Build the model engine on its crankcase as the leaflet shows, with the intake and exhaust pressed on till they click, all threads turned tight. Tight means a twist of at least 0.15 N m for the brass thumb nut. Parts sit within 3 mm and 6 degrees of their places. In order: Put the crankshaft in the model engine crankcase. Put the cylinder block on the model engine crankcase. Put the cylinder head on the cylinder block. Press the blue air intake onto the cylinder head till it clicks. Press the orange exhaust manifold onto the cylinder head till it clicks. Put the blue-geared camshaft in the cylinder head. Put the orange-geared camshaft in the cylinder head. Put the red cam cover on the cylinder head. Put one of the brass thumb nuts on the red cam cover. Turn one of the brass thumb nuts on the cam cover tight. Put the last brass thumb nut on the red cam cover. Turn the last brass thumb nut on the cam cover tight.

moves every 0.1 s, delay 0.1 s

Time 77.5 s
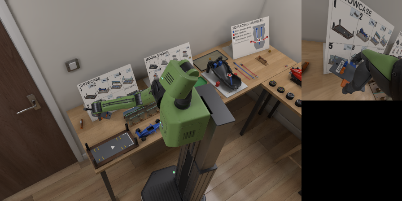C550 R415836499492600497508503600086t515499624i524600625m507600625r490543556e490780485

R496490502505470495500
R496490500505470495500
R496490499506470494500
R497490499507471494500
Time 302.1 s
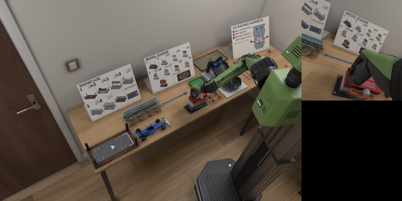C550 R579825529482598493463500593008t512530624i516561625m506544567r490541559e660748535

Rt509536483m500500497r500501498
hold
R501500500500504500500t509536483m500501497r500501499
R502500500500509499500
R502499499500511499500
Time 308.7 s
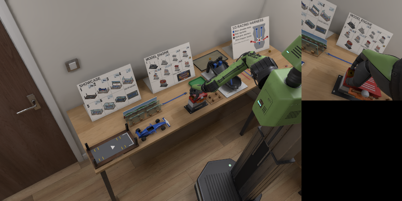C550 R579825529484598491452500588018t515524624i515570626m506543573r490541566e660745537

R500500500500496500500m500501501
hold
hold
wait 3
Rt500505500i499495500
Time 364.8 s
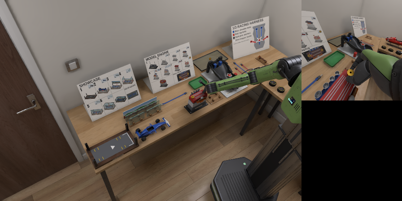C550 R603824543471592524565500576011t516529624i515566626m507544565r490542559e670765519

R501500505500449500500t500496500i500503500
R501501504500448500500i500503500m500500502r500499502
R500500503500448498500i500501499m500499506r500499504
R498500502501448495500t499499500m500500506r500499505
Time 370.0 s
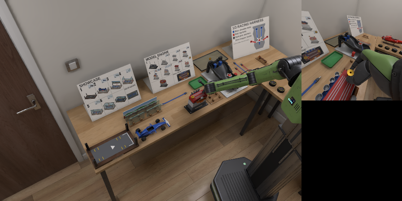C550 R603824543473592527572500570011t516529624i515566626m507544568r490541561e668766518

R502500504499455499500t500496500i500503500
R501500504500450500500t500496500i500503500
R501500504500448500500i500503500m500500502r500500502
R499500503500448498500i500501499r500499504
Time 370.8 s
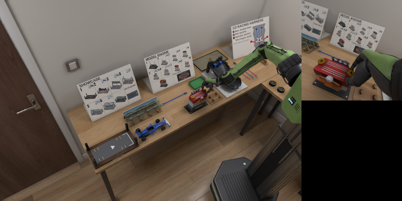C550 R603824543477596483441500580017t515524624i515569625m507544570r490540565e685733545

R499499501502480498500t500505500i500496500
R500499501500497500500t501504499i501496499
R501499500498513502500t501510497i502490497m500500498r500501498
R502500499497531504500t501512497i502488497m500500497r500500497
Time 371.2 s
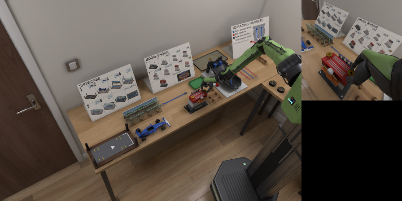C550 R603824543483597480425500566011t515529624i515565625m507544574r490540566e681726548

R502500499496544507500t501512497r500500497
R503500498497550508500t502514496i501488496m500500497r500500497
R502500497499552506500i501488496m500500497r500500497
R500500497500552503500t502515496i501487496m500500497
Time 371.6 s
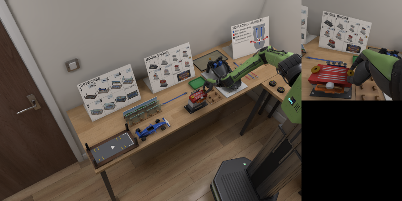C550 R603824543465593493481500598009t515530624i516563625m507544570r490540562e686739542

R500499497500551500500m500500497r500501497
R500499497500551499500t503513497i502488497m500500497
R499500497501549500500t503511497i502489497m500500497r500501497
R499499497501537501500t502509498i501491498m500500497
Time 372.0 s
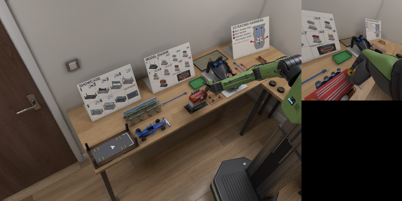C550 R603824543468593520555501584008t515531624i515564625m507544566r490541558e677761524

R500499499501521501500t501505499i501494499
R501499501500503500500t500501499i500497499m500500501r500500501
R502500502499487499500t500499500i500500499
R503500503499469498500t500498500i500501500
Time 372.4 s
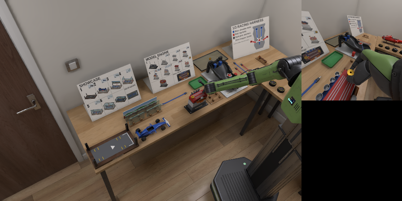C550 R603824543473592527572500570009t515531624i515566626m507544565r490542557e668766518

R502499504499455499500t500497500i500503500
R502500505500449500500t499497500i500503500
R501500504500448500500i500502500
R499500503500448498500
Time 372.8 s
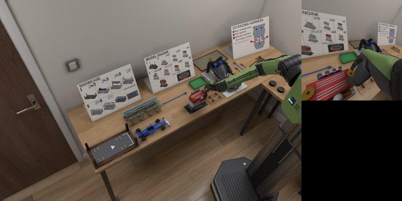C550 R603824544463593506514500599015t515527624i515569625m507544566r490542558e682756530

R498500502501448495500t500499500
R497500501502448493500m500499504r500499503
R497499501503450493500t500504500i500496500m499499508r500499508
R499499501503463495500t500504500i500495500
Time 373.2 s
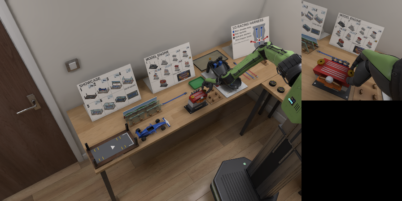C550 R603824543476596483441500581016t515526624i515569626m507543568r490541560e685734545

R499499501503479497500i500496499
R500499500501496500500t501513496i502487496m500501500r500500499
R501500500498513502500t501518495i502483495m500500497r500500497
R502500500496531504500t501516495i502486496
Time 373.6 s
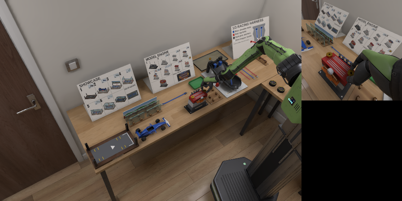C550 R603824543483597480425500566009t515530624i516564625m506543573r490540565e681726548

R503500499496544507500t502516495i502484495m500500497r500500497
R503500498497550507500i502485495m500500497r500500497
R502500497499552505500i502486495m500500497
R501500497500552502500t502514496i501488496m500500497r500500497
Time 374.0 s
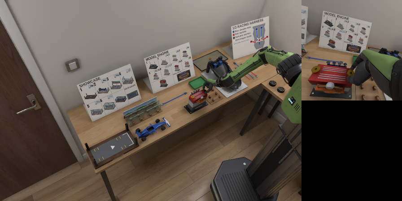C550 R603824543465593493481500598008t514530624i516563625m506543569r490541561e686740542

R500499497500551500500t502510497i501491497m500500497
R500499497500551500500t502511497i501490497m500500497r500501497
R499499497501549500500i501489497m500500497
R499499497501537500500i501488496m500501498r500501498
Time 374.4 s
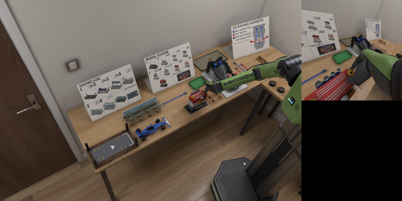C550 R603824543468593520555501584008t515531624i516564625m506543565r490541558e677761524

R500499498502522501500t502511497i501487496r500501499
R501499500501510501500t502510497i502487496m500501499r500501499
hold
hold
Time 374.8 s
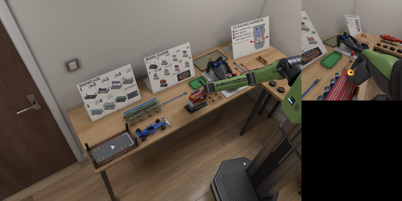C550 R603824543475592530577500564008t515532624i515565625m506544563r490542556e667766517

R502499501500492499500t501507498i501490497
R502499501499483499500t500503499i500497499
R502499503499468499500t500499500i500501500
R502499504499455499500t499498500i500502500
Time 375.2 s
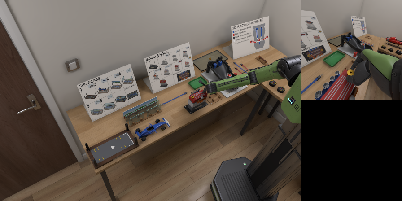C550 R603824543471593524565500576010t516531624i515566625m506545563r490543556e670765519

R502499504500449499500t499497500i500503500
R502500504500447499500
R500500504500447498500i500501500
R498500503500447496500i500499500
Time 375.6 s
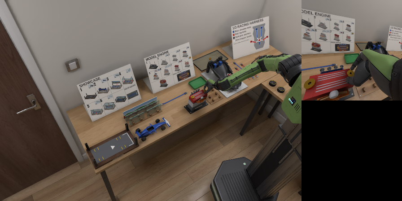C550 R603824543464593499496500600015t515527624i515569625m506545563r490543556e685751534

R497500501502447493500
R498500500504450492500t500499500i500498500m500499511r500498510
R499499501504462494500i500497500
R499499501502478497500i500496500
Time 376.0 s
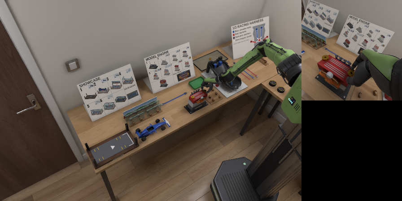C550 R603824543481596481430500571014t515527624i515567625m506543568r490541561e683730547

R500499500500496500500t500504499
R501500500499513502500t501516496i502486496m500500499r500500498
R502500499497531504500t503528491i505476490m500500497r500500497
R503500498496544507500t503527490i505475489
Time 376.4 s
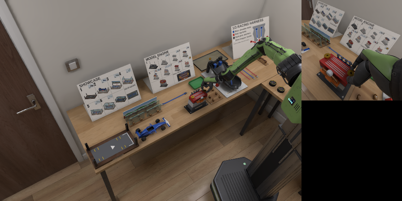C550 R603824544480596481432500573009t515530623i516563625m506543573r490541565e682727548

R503500498497550507500t504526491i503476490m500500497r500500497
R501499497499551506500t506524491i498477490m500500497r500500497
R499499497500552503500t509527489i495474487m500500497
R499499497500552500500t510525490i497475488m500500497r500500497
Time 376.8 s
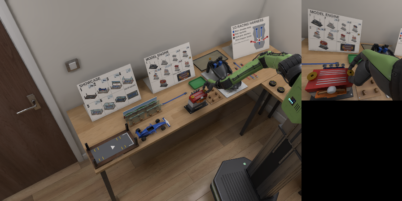C550 R603824543463593500500500600006t511532623i523562625m506544569r490541561e687746538

R499499498500551500500t511523492i498477490m500500497
R499499498501549501500t510520493i499479491m500500497r500501497
R499499498502537501500t510518494i497481492m500500497
R499499499501521500500t505513496i499485495
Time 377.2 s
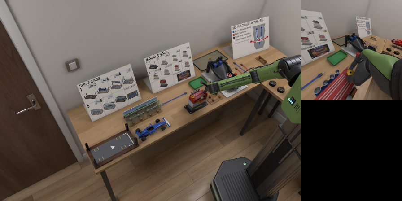C550 R603824543471592525567501574007t516532623i518564625m507544565r490541558e673764521

R500499501500503500500t499505499i502495499m500500501r500499501
R501499502499487500500t495500499i504500500
R501499503499469499500t496499499i503501500
R501500504499455499500t497498499i501502500
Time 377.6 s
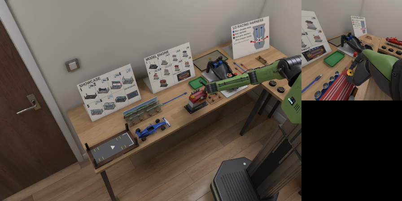C550 R603824543471593524564500577010t515530624i519565625m506544565r490540558e670765519

R502500504500449500500i501502500
R502500504500448500500t499499500i501501500
R500500503500448498500i501498500
R498500502501448496500
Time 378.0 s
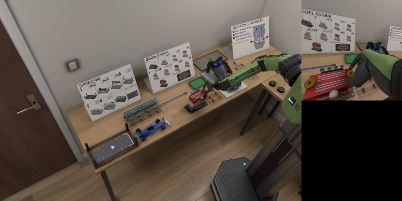C550 R603824544463593498495500600013t514527623i520567625m506544566r490540558e685750535

R497500502502448493500
R497500501504451493500t501501501i494501500m500500509r500500508
R498499501504464495500t501502501i494499500
R500499501502479498500t502500501i496501500
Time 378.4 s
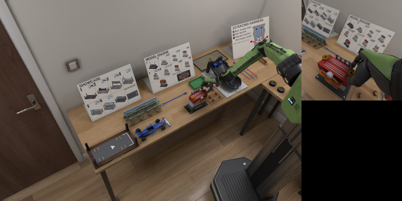C550 R603824543481596481429500571012t514528624i517565625m507543570r490540562e683729547

R501500500500497500500t502512497i501488497m500501500r500500501
R501500500498513502500t503524491i504477491m500500497r500500497
R502500499497531504500t503528490i505473489
R503499499496544506500t503523492i504477491m500500497r500500497
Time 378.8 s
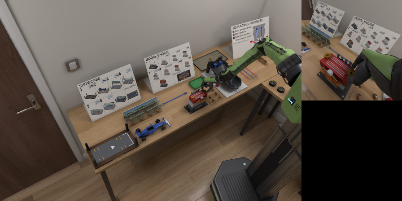C550 R603824543480596481432500573008t515530624i516563625m507544572r490540564e682727548

R503499498497550507500t503521493i504480493m500500497r500500497
R502500497499551506500t502518494i503483494m500500497
R500499497500552503500t502515495i500486495m500500497r500500497
R499499497500552500500t502513496i500488496m500500497r500501497
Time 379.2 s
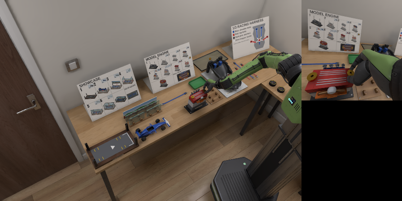C550 R603824543463593500500500600008t514531624i517563625m507544568r490540561e687746538

R499499497500551499500t503511497i501490497m500500497
R499499497501548500500t503509498i501491498m500500497r500501498
R500499497501536501500m500500497r500501498
R500499498502522501500t502508498m500501498
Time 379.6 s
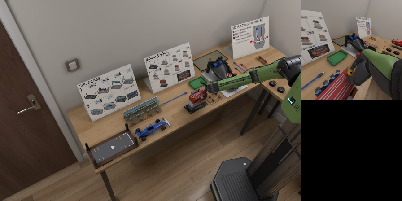C550 R603824543472593525567500574008t515531624i516565626m507544565r490541558e673764521

R501499500501510500500t501506498i501490497r500501499
Rt500504499i500492498
R501499500500500500500t500503499i500494498
Rm500500501r500500501
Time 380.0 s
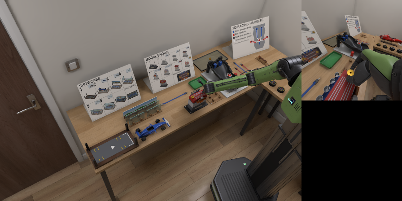C550 R603824543475592530577500564009t516530624i515564625m507545563r490543556e667766517

R501500500500499500500t500503499i501495499
R501500500499493500500t500501500i500498500r499500500
R501499501499483499500t500499500i500501500m500500499r500500499
R502499503499468498500t500498500i500501500
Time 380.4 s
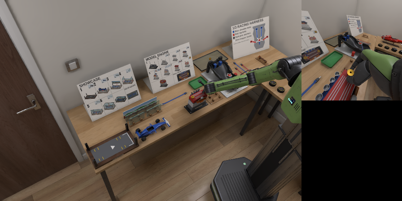C550 R603824542473592528572500569010t516530624i515566626m507545564r490543557e668766517

R502500505499455499500t500496500i500502500
R502500505500449500500i500502500
R501500504500448500500
R500500503500448498500t500499500m500499503r500499503
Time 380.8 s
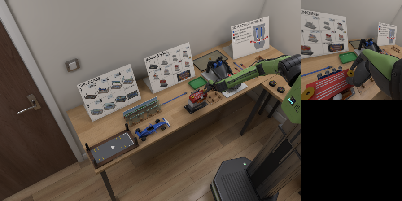C550 R603824544463593506514500599015t516526624i515568626m507545563r490542556e682756530

R498500502500448496500t500499500
R497500501502448493500m500500503r500499503
R497500501504450493500t499503501i500495500m499500509r500499508
R498499501504463495500
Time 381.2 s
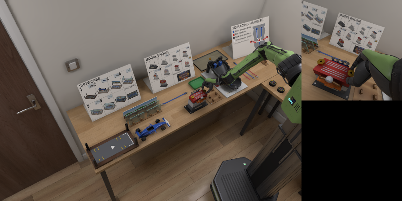C550 R603824543476596483441500581016t516526624i515569626m507544566r490541559e685734545

R499499501502479498500t499504500
R500499500500497500500t500507498i501492498r500500501
R501499500499513501500t500502499i500498499m500500501
R502500500497531504500
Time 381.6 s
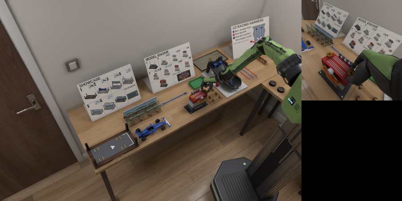C550 R603824543483597480425500566010t515529624i515564626m506544574r490540566e681726548

R503500499496544507500t500502500
R503500497497550507500t501504499i500497499
R502500496499551506500t502509498i501492498m500500498r500500498
R499500496500552503500t503514496i502487496m500500497r500500497
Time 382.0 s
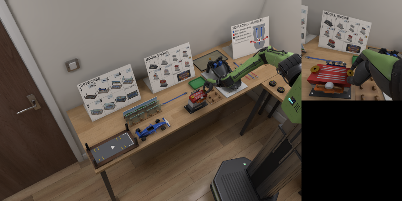C550 R604824543465593493481500598010t514529624i515564625m506543574r490540566e687740542

R498500497500552500500i502487496m500500497r500500497
R498499496500552500500i502488497m500500497r500500497
R498499496501549501500i502489497m500500497r500500497
R498500497501537501500t504511497m500500497
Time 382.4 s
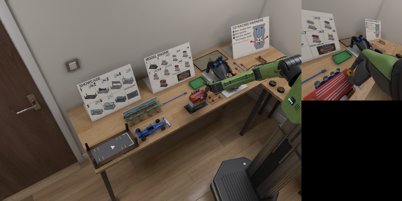C550 R603824543468593520555501584008t514531624i516564625m506544570r490540562e677761524

R498499499501521501500t503508498i501491497
R500499500500503500500t501502499i500497499m500500501r500500501
R500500502499487499500t500499500i500501500m500500502
R501499504499470499500t500498500i500502500
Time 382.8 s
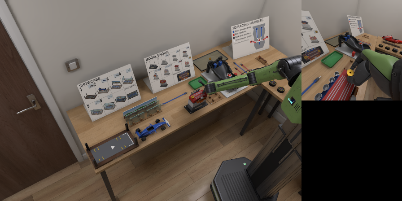C550 R603824543473592527571500570009t514530624i516565625m506544569r490540561e668766518

R501499504499456499500t500497500i500503500
R502500504500450499500t500497500
R501500503500448500500
R500500502500448498500
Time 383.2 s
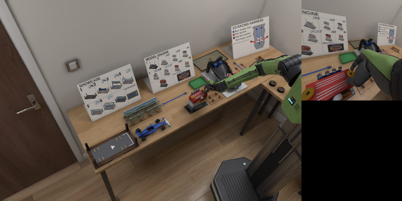C550 R603824544464593506514499599015t514526624i516568625m506544570r490540561e682756530

R498500502500448496500
R497501502502448494500i500501500m500500502r500500502
R497500501503451493500t501503501i499496500m500500504r500500505
R498499500503463495500t501504501
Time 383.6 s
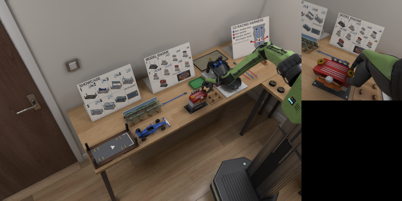C550 R603825543476596483441500581015t514526624i516568625m506544571r490540562e685734545

R499499500502479498500t501501500i500498500
R500500501501497500500t501508498i501492498m500500499r500500499
R501500500499513501500t501512496i502487496m500500497r500500497
R502500499497531504500t501516496i502485496
